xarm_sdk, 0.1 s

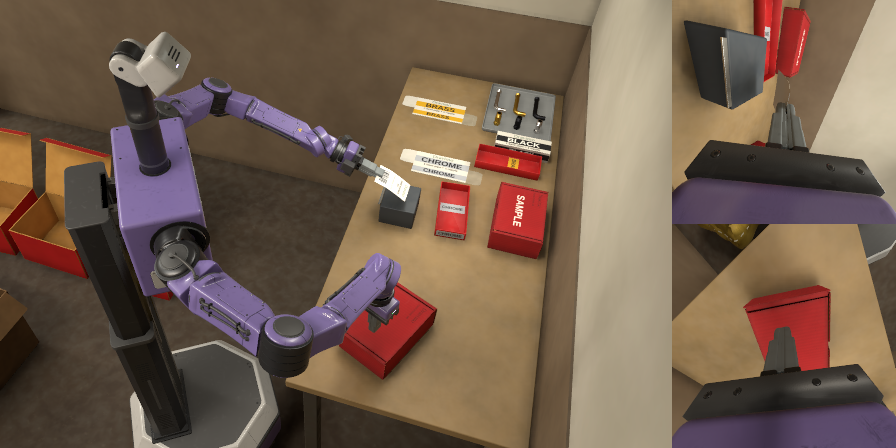R 481 -309 151, 0 0 -100, -52 85 0, 0. L 669 183 174, 77 -53 -34, 28 -20 94, 0. Base. Camera 117 -1070 1440, 21 64 -74, 96 -29 2
right.set_servo_cartesian([481.1, -309.5, 151.0, -179.8, 0.1, -148.6])
right.set_gripper_position(0)
left.set_servo_cartesian([668.7, 183.3, 173.6, 110.2, 0.0, 55.4])
left.set_gripper_position(2)
base.move(0.0, 0.0, 0.0)

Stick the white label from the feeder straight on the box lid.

right.set_servo_cartesian([481.1, -310.2, 150.5, -179.8, 0.1, -148.5])
left.set_servo_cartesian([640.7, 108.2, 175.3, 110.2, -0.1, 50.9])
left.set_gripper_position(0)
